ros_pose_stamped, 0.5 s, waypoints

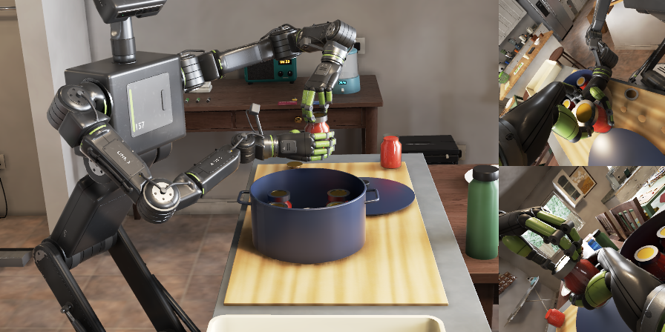R 470 268 1027, 16 98 -7, 99 -15 5, 50, tips 14 11 124, 21 75 125, 3 76 125, -13 78 121, -28 80 109. L 465 252 1087, -1 1 -100, 1 100 1, 51, tips 15 -15 124, 23 -81 126, 6 -80 125, -10 -43 56, -22 -42 51. Base. Camera 1488 -1437 1634, -56 76 -33, 81 58 -5
right_pose: {position: {x: 0.4695, y: 0.2680, z: 1.0274}, orientation: {x: -0.545, y: -0.489, z: -0.529, w: 0.428}}
right_gripper: {position: 0.0499}
right_thumb: {thumb_x: 0.0144, thumb_y: 0.0105, thumb_z: 0.1240}
right_index: {index_x: 0.0207, index_y: 0.0752, index_z: 0.1251}
right_middle: {middle_x: 0.0034, middle_y: 0.0757, middle_z: 0.1247}
right_ring: {ring_x: -0.0131, ring_y: 0.0777, ring_z: 0.1214}
right_little: {little_x: -0.0279, little_y: 0.0796, little_z: 0.1086}
left_pose: {position: {x: 0.4650, y: 0.2517, z: 1.0870}, orientation: {x: -0.004, y: -1.000, z: -0.004, w: 0.004}}
left_gripper: {position: 0.0508}
left_thumb: {thumb_x: 0.0149, thumb_y: -0.0147, thumb_z: 0.1241}
left_index: {index_x: 0.0233, index_y: -0.0808, index_z: 0.1257}
left_middle: {middle_x: 0.0062, middle_y: -0.0801, middle_z: 0.1249}
left_ring: {ring_x: -0.0101, ring_y: -0.0426, ring_z: 0.0559}
left_little: {little_x: -0.0218, little_y: -0.0417, little_z: 0.0510}
base: {forward: 0.0000, left: 0.0000, turn_left: 0.000}

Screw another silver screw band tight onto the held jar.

right_pose: {position: {x: 0.4685, y: 0.2696, z: 1.0286}, orientation: {x: -0.546, y: -0.490, z: -0.527, w: 0.429}}
right_gripper: {position: 0.0348}
right_thumb: {thumb_x: 0.0164, thumb_y: 0.0456, thumb_z: 0.1170}
right_index: {index_x: 0.0208, index_y: 0.0604, index_z: 0.1222}
right_middle: {middle_x: 0.0046, middle_y: 0.0641, middle_z: 0.1217}
right_ring: {ring_x: -0.0132, ring_y: 0.0730, ring_z: 0.1207}
right_little: {little_x: -0.0263, little_y: 0.0753, little_z: 0.1087}
left_pose: {position: {x: 0.4626, y: 0.2515, z: 1.0867}, orientation: {x: -0.009, y: -1.000, z: -0.004, w: 0.004}}
left_gripper: {position: 0.0361}
left_thumb: {thumb_x: 0.0164, thumb_y: -0.0348, thumb_z: 0.1206}
left_index: {index_x: 0.0228, index_y: -0.0704, index_z: 0.1245}
left_middle: {middle_x: 0.0062, middle_y: -0.0704, middle_z: 0.1229}
left_ring: {ring_x: -0.0103, ring_y: -0.0425, ring_z: 0.0559}
left_little: {little_x: -0.0212, little_y: -0.0410, little_z: 0.0514}
base: {forward: 0.0001, left: -0.0002, turn_left: 0.000}
